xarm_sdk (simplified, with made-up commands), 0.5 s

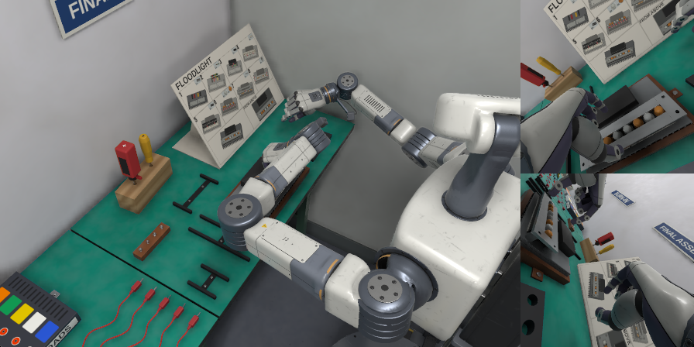R 687 -302 102, 56 38 -74, 12 84 53, 15, tips 15 26 124, 15 68 125, 6 44 74, -10 40 66, -21 39 59. L 563 -94 99, 3 -2 -100, -98 -17 -3, 41, tips 15 -9 125, 15 -86 125, 6 -44 66, -10 -41 58, -22 -41 52. Base. Camera -15 653 1068, 45 -52 -72, -75 -66 0
right.set_servo_cartesian([686.9, -302.2, 101.9, 144.3, 24.8, 154.9])
right.set_gripper_position(129)
right.move_thumb(15.2, 26.3, 124.3)
right.move_index(15.4, 68.2, 125.1)
right.move_middle(6.2, 43.5, 73.9)
right.move_ring(-9.8, 40.4, 65.8)
right.move_little(-20.9, 39.5, 59.3)
left.set_servo_cartesian([562.9, -94.0, 99.2, -178.4, -1.7, -80.1])
left.set_gripper_position(365)
left.move_thumb(15.1, -8.6, 124.6)
left.move_index(15.1, -85.9, 125.5)
left.move_middle(6.3, -43.8, 65.8)
left.move_ring(-9.6, -41.2, 57.5)
left.move_little(-22.0, -41.1, 52.2)
base.move(0.0, 0.0, 0.0)

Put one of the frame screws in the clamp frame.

right.set_servo_cartesian([687.0, -302.1, 101.8, 144.3, 24.8, 154.9])
right.set_gripper_position(128)
right.move_thumb(15.0, 26.4, 124.3)
right.move_index(15.2, 68.4, 125.0)
right.move_middle(5.8, 43.7, 73.5)
right.move_little(-21.1, 39.6, 59.2)
left.set_servo_cartesian([562.1, -94.3, 101.7, -178.5, -1.6, -80.1])
left.set_gripper_position(349)
left.move_thumb(15.0, -8.7, 124.6)
left.move_index(15.1, -84.0, 125.7)
left.move_middle(6.3, -43.7, 73.4)
left.move_ring(-9.6, -40.0, 64.3)
left.move_little(-21.2, -38.9, 59.9)
